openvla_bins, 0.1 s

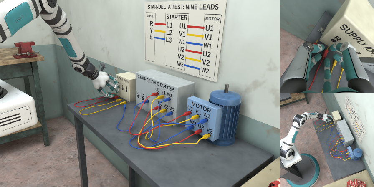R -155 -14 1318, 57 54 62, 36 52 -78, 37, tips 0 -27 147, 25 -8 146, 16 22 147, -16 21 147, -25 -8 147. Base. Camera 493, 0 -94 -35

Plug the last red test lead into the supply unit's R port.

130 132 130 129 126 127 60 128 128 128 128 128 128 128 128 128 128 128 128 128 128 128 128 128 128
